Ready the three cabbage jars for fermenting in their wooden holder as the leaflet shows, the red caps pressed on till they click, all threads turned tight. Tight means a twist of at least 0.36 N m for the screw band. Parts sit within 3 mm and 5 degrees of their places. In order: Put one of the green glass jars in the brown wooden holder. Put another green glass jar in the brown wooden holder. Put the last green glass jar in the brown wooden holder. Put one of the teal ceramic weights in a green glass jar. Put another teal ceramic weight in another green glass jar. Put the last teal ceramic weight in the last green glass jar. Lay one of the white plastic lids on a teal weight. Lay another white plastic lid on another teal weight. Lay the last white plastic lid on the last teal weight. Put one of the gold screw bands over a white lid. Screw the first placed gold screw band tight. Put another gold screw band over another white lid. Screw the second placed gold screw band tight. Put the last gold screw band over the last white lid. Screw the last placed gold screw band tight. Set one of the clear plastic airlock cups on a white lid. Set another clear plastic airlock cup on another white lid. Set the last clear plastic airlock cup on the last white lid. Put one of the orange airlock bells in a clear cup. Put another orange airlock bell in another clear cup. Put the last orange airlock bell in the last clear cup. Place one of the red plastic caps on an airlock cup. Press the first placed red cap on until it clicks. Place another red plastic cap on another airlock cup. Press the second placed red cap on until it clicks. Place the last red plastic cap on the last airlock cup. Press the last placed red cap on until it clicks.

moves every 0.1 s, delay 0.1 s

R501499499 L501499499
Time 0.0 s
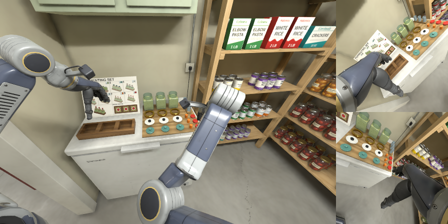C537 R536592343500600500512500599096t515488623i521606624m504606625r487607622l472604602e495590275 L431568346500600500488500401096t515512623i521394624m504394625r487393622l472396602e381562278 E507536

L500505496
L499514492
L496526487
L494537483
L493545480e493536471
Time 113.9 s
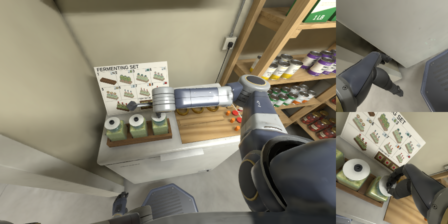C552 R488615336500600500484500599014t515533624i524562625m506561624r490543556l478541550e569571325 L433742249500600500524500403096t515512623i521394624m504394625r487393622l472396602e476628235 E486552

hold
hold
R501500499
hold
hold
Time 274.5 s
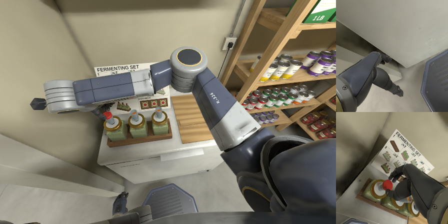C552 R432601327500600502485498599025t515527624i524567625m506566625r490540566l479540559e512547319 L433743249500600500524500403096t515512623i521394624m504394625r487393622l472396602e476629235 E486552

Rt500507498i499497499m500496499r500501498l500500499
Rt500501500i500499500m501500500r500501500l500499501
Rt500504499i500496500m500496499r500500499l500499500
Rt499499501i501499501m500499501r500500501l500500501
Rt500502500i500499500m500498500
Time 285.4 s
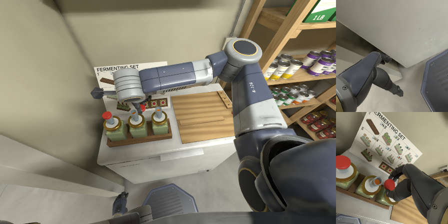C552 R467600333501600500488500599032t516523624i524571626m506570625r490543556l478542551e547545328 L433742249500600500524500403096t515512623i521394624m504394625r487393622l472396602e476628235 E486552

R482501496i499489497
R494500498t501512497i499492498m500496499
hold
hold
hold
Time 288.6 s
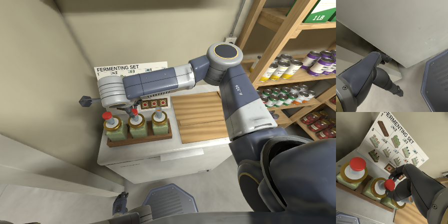C552 R460605332506600499484502599033t516522624i524571625m506570625r490543556l478542551e537547327 L433742249500600500524500403096t515512623i521394624m504394625r487393622l472396602e476629235 E486552

Rt500497500i500504500m500504500
Rt500497500i500504500m500504500
R500499499m500503500r500498504l500499503
Rt499498500
R500496499r500498507l501498506
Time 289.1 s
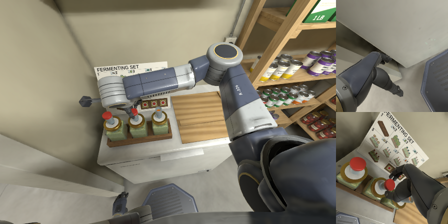C552 R460605331506600499484502599042t516518624i524576626m506575625r490543557l478541552e537547327 L433742249500600500524500403096t515512623i521394624m504394625r487393622l472396602e476629235 E486552

R501491499501500501500
R502489498502500503500r500500504l500500503
R502491497503500505500r500500502l500500502
R502495497503500504500r500500502e506496500
R501498498501500502500e502495499
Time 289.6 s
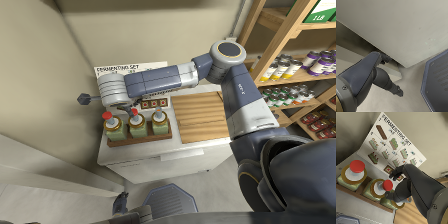C552 R460601331501600502484498599044t515517624i524576626m506576625r490541564l478540558e539546327 L433742249500600500524500403096t515512623i521394624m504394625r487393622l472396602e476629235 E486552

Rl501500501e501499500
Rr500500501
Rt500508500i500491500m500491500
Rt500512500i500487500m500488500
Rt500511500i500487500m500488500
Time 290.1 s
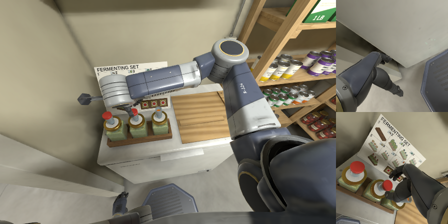C552 R460601331500600503485497599040t515519624i524574626m506574625r490541566l479539559e539545327 L433742249500600500524500403096t515512623i521394624m504394625r487393622l472396602e476629235 E486552

Rt500509500i500493500m500494500
Rt500503500i500496500m500496500
Rt500503500
Rt500502499i500497499m500497499
Rt500507498i499496498m500495498r500500498l500500498
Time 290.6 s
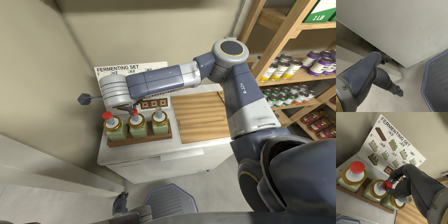C552 R460601331500600503485497599015t515531624i524561626m506561626r490541566l479539560e539545327 L433742249500600500524500403096t515512623i521394624m504394625r487393622l472396602e476629235 E486552

R501502499t500501500i500501500m501500500r500499500l500499500
R501506499i500502501m500502501l500500501
R500508499r500500501l500500501
R500508499m500501500
R501510498
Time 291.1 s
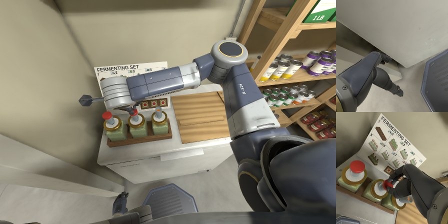C552 R460602331499600503485497599011t515534624i523560625m506560625r490540566l479539560e539546328 L433742249500600500524500403096t515512623i521394624m504394625r487393622l472396602e476629235 E486552

R501513498
R501514499i501502500
R501516498m500502501
R501517498
Ri501503501
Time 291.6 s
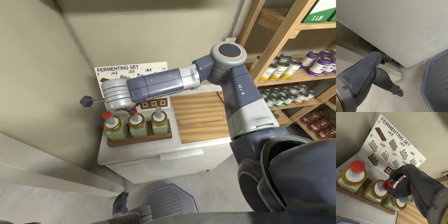C552 R460603332498600504485496599012t515533624i523559624m506560624r490540566l479539560e538547329 L433743250500600500524500403096t515512623i521394624m504394625r487393622l472396602e475629236 E486552

Rt501504499i500500501m500499500r500500499l500500499
Rt501509497i500497499m500497499r500500497l500500497
Rt502514496i499495499m500495498l501500497
R501511499r500500497
R501502499t502515496m499497499r500500497l501501497
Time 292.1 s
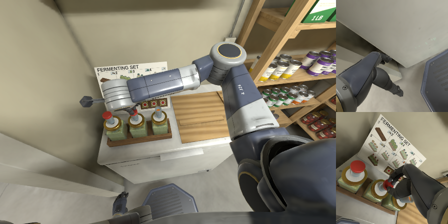C552 R459603332498600504485496599009t514534623i523561625m506556623r490540563l479539557e538547329 L433742250500600500524500403096t515512623i521394624m504394625r487393622l472396602e475629236 E486552

R508491502497501498500t502510497i499495499m500501501r500500498l500500498e507492499
R521480505497503499500t500494500i500507500m500511502r500500501l500500501e521487499
R535479507498505500500t499474504i501518502m500521503r500501504l500499503e533488499
R547491508499507500500t499471503i501522501m500522502r500500504l500499503e541494498
R552502511500508500500l500500502e546500496
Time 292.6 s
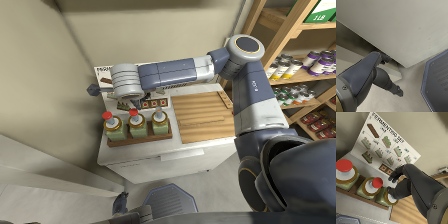C552 R471596334500600500490500600028t515527624i523570625m506571625r490540564l479539557e547543327 L433742249500600500524500403096t515512623i521394624m504394625r487393622l472396602e476629235 E486552

R552505512500509500500r500500502e547504494
R551507512500509499500l500500501e547504491
R551509512500508499500l500500501e546502486
R551510511500508500500e546506483
R550512511500509500500e544508481
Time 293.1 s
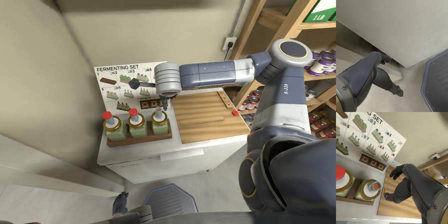C552 R500600340500600500506500600052t515513624i524580625m506580626r490540566l479539559e573544322 L433742249500600500524500403096t515512623i521394624m504394625r487393622l472396602e476629235 E486552

R549515511500509499500e541508479
R549517511500508499500e540508475
R548518511500508500500e537509473
R547519511500509500500e533510473
R547521511500509500500e529510472
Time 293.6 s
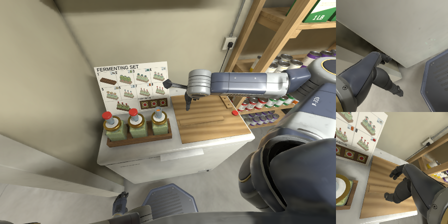C552 R527609347500600500522500597052t515513624i524580625m506580626r490540566l479539559e596549309 L433742249500600500524500403096t515512623i521394624m504394625r487393622l472396602e476629235 E486552

R547521511501508499500e527510471
R547520511501508499500e523511472
R547520511500509500500e521510472
R546521510500509500500e516510475
R546521510500508499500e515509476
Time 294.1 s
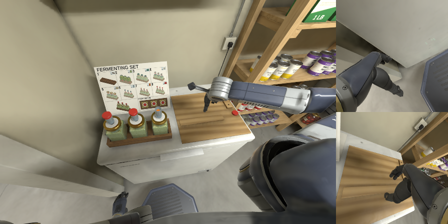C552 R553621354500600500538500592052t515513624i524580625m506580626r490540566l479539559e610554294 L433742249500600500524500403096t515512623i521394624m504394625r487393622l472396602e476628235 E486552

R547520511501508500500e511510478
R547520511501508500500e510511479
R546521510500509500500e508510484
R547520510500509499500e506509486
R547520511501508499500e504509489
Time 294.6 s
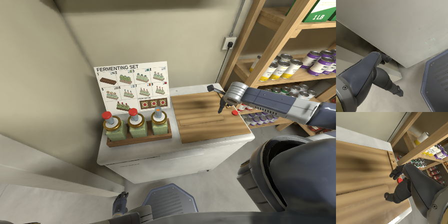C552 R579633360500600500552501585052t515513624i524580625m506580626r490540566l479539559e616560282 L433742249500600500524500403096t515512623i521394624m504394625r487393622l472396602e476629235 E486552

R546520511501508500500e503510491
R546520510500509500500e501513495
R545520510500508499500e500513498
R538517508501507499500e499510501
R527511506501505500500
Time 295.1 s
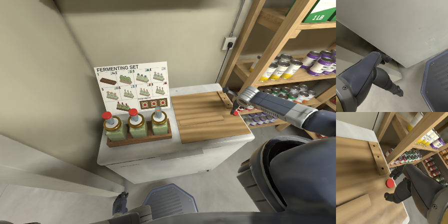C552 R605645366500600499565500576052t515513624i524580625m506581626r490540566l479539559e617566278 L433742249500600500524500403096t515512623i521394624m504394625r487393622l472396602e475628235 E486552

R515505503501503500500
R505501500
hold
hold
hold
hold
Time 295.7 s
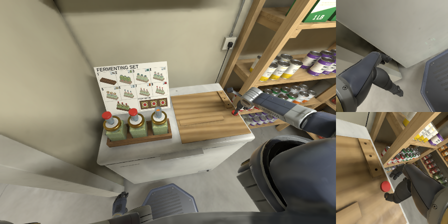C552 R611647368500600500568500574052t515513624i524580625m506581626r490540566l479539559e617568278 L433742249500600500524500403096t515512623i521394624m504394625r487393622l472396602e476629235 E486552

hold
R498498499
hold
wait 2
R499506499
R499513499
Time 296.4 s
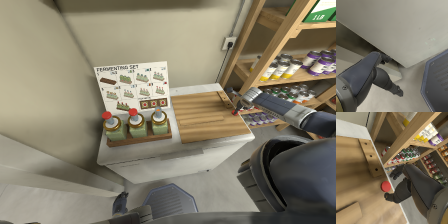C552 R610647368500600500568500574052t515513624i524580625m506581626r490540566l479539559e617568278 L433742249500600500524500403096t515512623i521394624m504394625r487393622l472396602e476629235 E486552

R499515499499500500500
R499513499
R498508499
hold
hold
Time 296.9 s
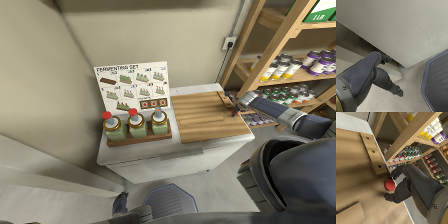C552 R610654368500600499568500574052t515513624i524580625m506581626r490540566l479539559e616572279 L433742249500600500524500403096t515512623i521394624m504394625r487393622l472396602e476629235 E486552

Rt500504500i500496500m500495500
Rt500512500i500488500m500488500
Rt500512500m500500499
R499500498t500501500i500501500m500498499
Rt501504499i500503500m500495498r500500498l500500499
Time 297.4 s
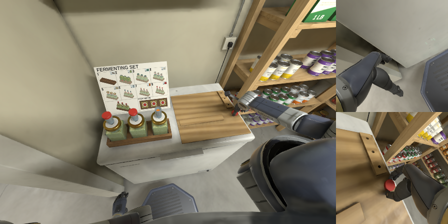C552 R610654368500600499568500574039t515521625i524571625m506579626r490540566l479539559e616572279 L433742249500600500524500403096t515512623i521394624m504394625r487393622l472396602e476629235 E486552

Rt501509498i499498499m500491498r500500497l501500497
R499498499t501508498i499498499m500492498
R498490498t500505499r500500497l501501497e501493500
R494479497t501508499i500493500m500492499r500500497e502486500
R481472494500496500500t500507499i500493500m500495500l500500498e503484497
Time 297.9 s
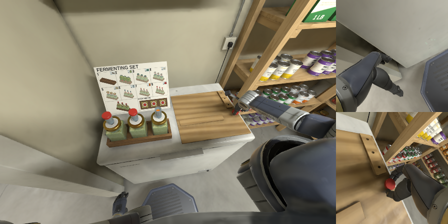C552 R610652367500600499568500574034t515525623i523574625m506573624r491540563l479539556e616571279 L433742249500600500524500403096t515512623i521394624m504394625r487393622l472396602e475629235 E486552

R465472490500492500500m500495500r499500497l500500498e503484496
R455474488500491500500t501511498i499493499m500495499l500500498e501486500
R452476487500490500500t501513497m500494498r500501497l500501498e500485503
R451478486500490500500t502514496i499492498m500493498l500501498e499487505
R451478486500490500500t502515496r500501498e497489508
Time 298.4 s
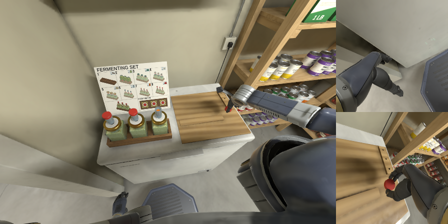C552 R589637362500600500556500583032t515525624i523572625m506571625r490541558l479540553e618562278 L433742249500600500524500403096t515512623i521394624m504394625r487393622l472396602e476628235 E486552

R451478487500489500500t502516496i499490498m500492498l500501499e495489512
R451478486500489500500r499501499l500501499e494489514
R450478486500490501500t501513497i499492498m500494498r500501499e492489517
R451478486499490500500t501512498i499493499m500495499r500501499
R451478487499489500500t501511498r500501499
